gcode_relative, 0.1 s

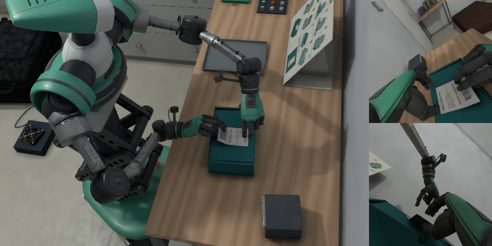R 494 -34 111, 91 8 -41, 41 6 91, 23, tips 16 26 125, 23 64 126, 6 64 125, -10 40 66, -21 39 60. L 582 -21 134, -2 -1 -100, -31 95 0, 44, tips 15 -17 124, 24 -76 125, 6 -76 126, -10 -40 66, -22 -39 60. Base. Camera 744 -859 1290, -26 56 -79, 95 29 -11

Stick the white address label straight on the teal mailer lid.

T1 G91 G1 X0.0 Y0.0 Z0.0 A0.0 B0.0 C0.0 S22.5
T2 G91 G1 X0.2 Y-0.5 Z0.1 A0.0 B0.0 C0.0 S43.8
